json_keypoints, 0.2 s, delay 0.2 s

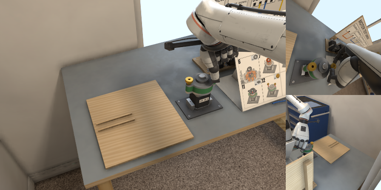R 543 -205 124, -19 -19 -96, 71 -71 0, 11, tips 24 43 155, 25 88 156, 9 64 89, -14 60 80, -31 60 72. Camera 107 315 635, 65 -35 -67, -53 -85 -7
{"arm": {"points": [565.6, -182.0, 239.6, 532.2, -193.6, 123.9, 554.4, -215.8, 124.0], "thumb": [24.3, 43.2, 154.6], "index": [25.1, 88.1, 155.8], "middle": [8.9, 63.6, 89.2], "ring": [-13.9, 59.7, 79.8], "little": [-31.4, 59.5, 72.0]}}

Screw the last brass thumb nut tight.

{"arm": {"points": [555.0, -175.8, 240.4, 529.5, -201.0, 124.5, 563.1, -211.5, 124.8], "thumb": [24.5, 41.4, 154.5], "index": [25.1, 90.6, 155.8], "middle": [8.9, 63.6, 88.8], "ring": [-14.0, 59.9, 79.6], "little": [-30.9, 59.6, 71.9]}}
